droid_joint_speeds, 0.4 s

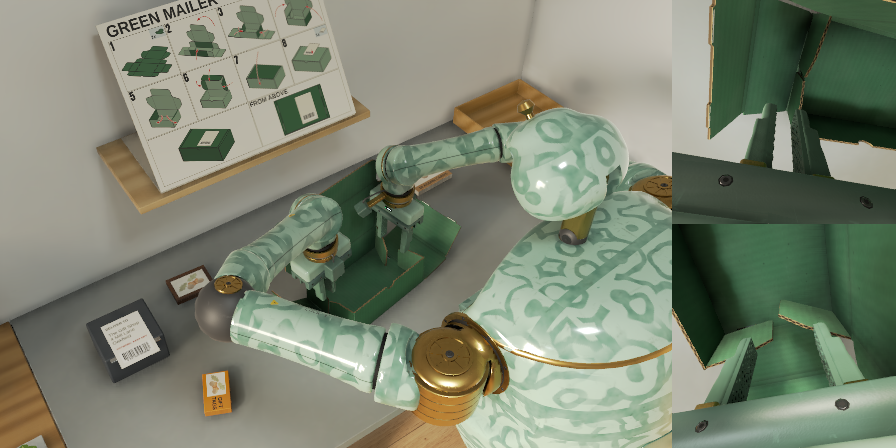R joints 86 22 -89 84 108 -100 -3, 533 -89 840, 2 1 -100, 99 11 2, 54. L joints 104 36 -106 106 115 -84 99, 480 136 889, 2 -8 -100, 10 -99 9, 16. Torso joints 276. Base. Camera -270 685 1982, 56 -43 -70, -62 -78 -2

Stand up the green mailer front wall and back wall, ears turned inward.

[0.00, 0.00, 0.00, 0.00, 0.00, 0.00, 0.00, 0.51, -0.46, 0.97, 0.37, -0.03, 0.21, 0.56, -1.36, 0.68, 0.000, 0.000, 0.000, 0.000]
